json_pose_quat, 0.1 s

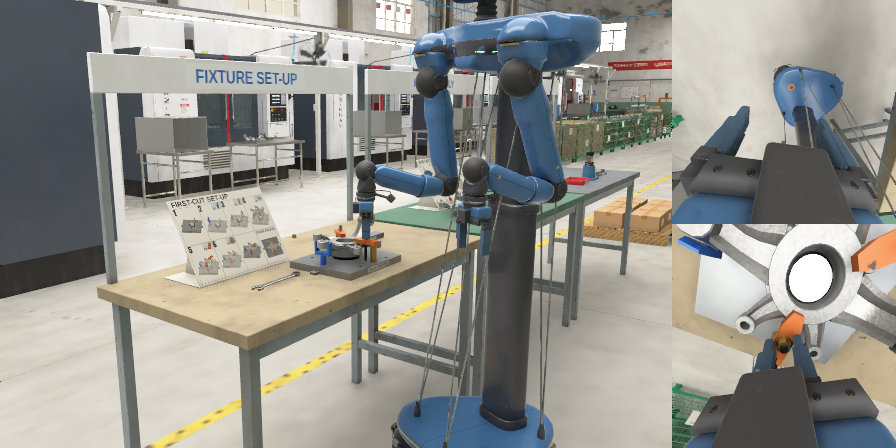R 327 -241 969, 0 0 -100, -46 -89 0, 26. L 235 226 1013, 0 0 -100, 0 -100 0, 94. Base. Camera 1338 1571 1432, -43 -88 -20, -90 44 -1
{"right": {"position": [0.327, -0.241, 0.969], "rotation": [0.000, 0.971, -0.238, 0.001], "gripper": 0.026}, "left": {"position": [0.235, 0.226, 1.013], "rotation": [0.000, -1.000, 0.000, 0.000], "gripper": 0.094}, "base": [0.000, 0.000, 0.000]}

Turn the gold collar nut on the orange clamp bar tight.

{"right": {"rotation": [0.000, 1.000, 0.003, -0.001]}}
